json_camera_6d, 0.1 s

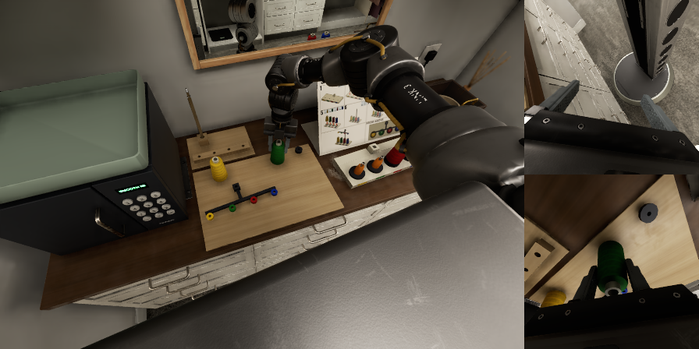R 61 -98 822, -3 68 73, 99 14 -9, 48. L -214 451 555, 65 26 72, -39 92 1, 110. Base. Head -22 57. Camera 1620, 0 -54 -84
{"right": {"position": [0.061, -0.098, 0.822], "rotation": [0.163, -0.722, 0.673, 0.986, 0.137, -0.092], "gripper": 0.048}, "left": {"position": [-0.214, 0.451, 0.555], "rotation": [0.659, 0.282, -0.697, -0.386, 0.923, 0.008], "gripper": 0.110}, "base": [0.000, 0.000, 0.000], "head": [-0.383, 0.997]}

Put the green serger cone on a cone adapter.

{"right": {"position": [0.069, -0.111, 0.800], "rotation": [0.163, -0.722, 0.672, 0.986, 0.138, -0.090], "gripper": 0.038}, "left": {"position": [-0.214, 0.451, 0.555], "rotation": [0.659, 0.281, -0.697, -0.386, 0.923, 0.008], "gripper": 0.110}, "base": [0.000, 0.000, 0.000], "head": [-0.381, 0.997]}
